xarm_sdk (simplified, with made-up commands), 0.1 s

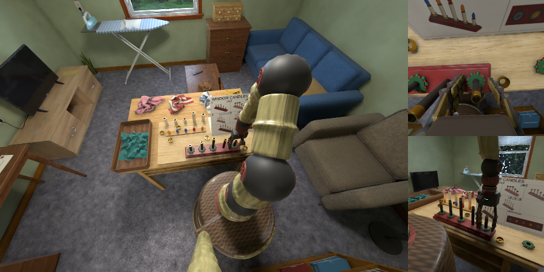R 339 -240 66, 0 1 -100, -34 -94 0, 62. Camera 36 157 926, 46 -23 -86, -45 -89 0
arm.set_servo_cartesian([338.7, -240.5, 65.5, -179.7, 0.3, -19.9])
arm.set_gripper_position(402)

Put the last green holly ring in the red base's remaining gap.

arm.set_servo_cartesian([338.2, -241.2, 98.6, -179.8, 0.2, -19.9])
